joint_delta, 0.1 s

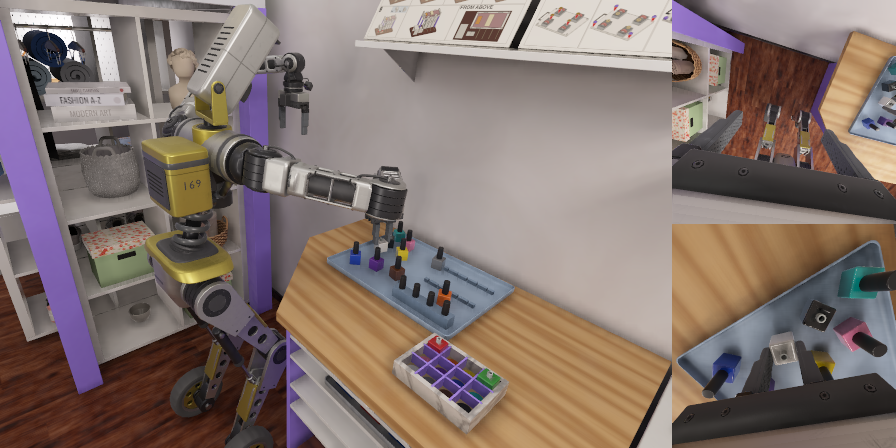R joints 80 63 -90 104 -97 82 150, 429 -305 55, 0 0 -100, 95 -32 0, 33. L joints 128 30 -98 97 -56 97 -114, 391 101 334, 0 0 -100, 0 -100 0, 110. Torso joints 378. Base. Camera -453 -981 628, 64 64 -43, 72 -69 5

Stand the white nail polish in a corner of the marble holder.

R533521523518531551488468 B500500500
